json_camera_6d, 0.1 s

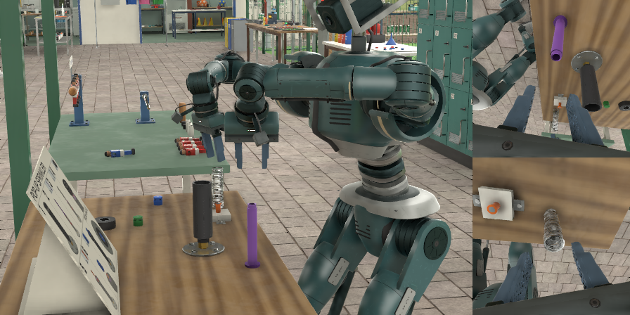R -58 -7 2186, 19 93 31, -49 -18 85, 52. L 34 9 1691, 2 75 66, -100 0 3, 42. Base. Camera 608, -1 -98 -21
{"right": {"position": [-0.058, -0.007, 2.186], "rotation": [-0.850, 0.310, -0.427, -0.493, -0.180, 0.851], "gripper": 0.052}, "left": {"position": [0.034, 0.009, 1.691], "rotation": [-0.026, 0.658, -0.752, -0.999, -0.001, 0.033], "gripper": 0.042}, "base": [0.000, 0.000, 0.000]}

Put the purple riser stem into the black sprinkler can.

{"right": {"position": [-0.058, -0.007, 2.186], "rotation": [-0.850, 0.310, -0.427, -0.493, -0.180, 0.851], "gripper": 0.052}, "left": {"position": [0.034, 0.004, 1.702], "rotation": [-0.030, 0.550, -0.834, -0.999, -0.002, 0.035], "gripper": 0.042}, "base": [0.000, 0.000, 0.000]}
